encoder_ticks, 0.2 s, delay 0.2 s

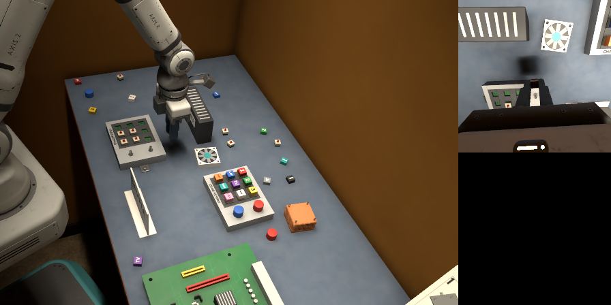R joints 7 26 124 -1 30 11, 481 -55 80, 0 -1 -100, -30 -95 1, 14. Torso joints 495. Camera -57 -707 880, 54 45 -71, 73 -68 12
2129,2347,3463,2037,2384,2172,14,495

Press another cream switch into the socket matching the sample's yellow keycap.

2046,2339,3528,2042,2333,2277,0,495
